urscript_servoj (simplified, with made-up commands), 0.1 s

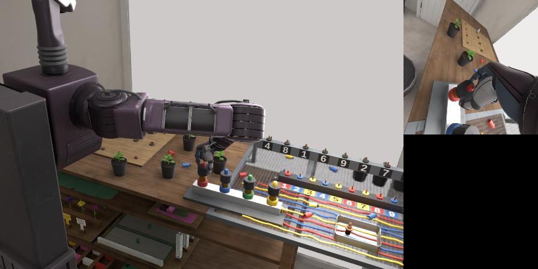R joints 98 66 -127 108 114 -31 -49, 425 -212 117, 0 -1 -100, 36 93 -1, 28, tips 13 11 104, 13 67 105, 6 36 62, -8 34 56, -18 33 50. Torso joints 764. Base. Camera -481 -747 773, 76 46 -45, 54 -84 5
servoj([1.7077, 1.1552, -2.2182, 1.8838, 1.9952, -0.5412, -0.8605])
rq_move(166)
set_thumb([0.013, 0.011, 0.104])
set_index([0.013, 0.067, 0.105])
set_middle([0.006, 0.036, 0.062])
set_ring([-0.008, 0.034, 0.056])
set_little([-0.018, 0.033, 0.050])
set_torso([0.764])
set_base([0.000, 0.000, 0.0000])

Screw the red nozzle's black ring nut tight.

servoj([1.5709, 1.0742, -2.0289, 1.7023, 2.2194, -0.8782, -1.4093])
set_index([0.012, 0.068, 0.105])
set_base([0.000, 0.000, 0.0003])
